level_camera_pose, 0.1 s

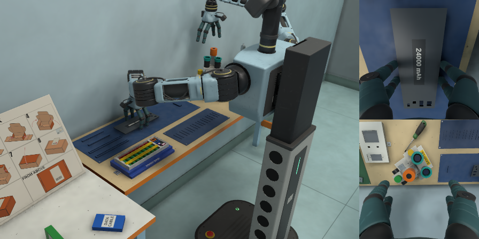R 167 584 1815, 0 100 0, -66 0 -75, 112, tips 19 -66 131, 19 66 131, -19 66 131, -19 -66 131. L -170 886 1474, -1 100 0, -75 0 66, 79, tips 19 47 131, 19 -48 131, -19 -48 131, -19 48 131. Base. Camera 901, 2 51 86, 100 -3 0
R542646704500600500434500425112t500500500i500500500m500500500r500500500 L457721619499600500425500566079t500500500i500500500m500500500r500500500 B500500500

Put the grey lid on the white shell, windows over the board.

L457721619499600500425500566061t500493500i500514500m500515500r500485500
